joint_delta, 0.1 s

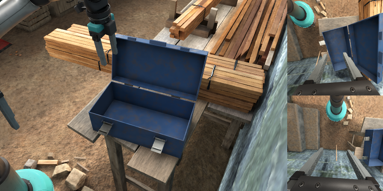R joints 126 11 -100 75 -55 97 -117, 400 18 425, 0 0 -100, 0 100 0, 80. L joints 143 63 -131 80 104 -102 10, 389 428 386, 2 9 -100, -1 100 9, 53. Torso joints 246. Camera 817 -65 831, -37 61 -70, 86 51 -1

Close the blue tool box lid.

L471488527443430495457479
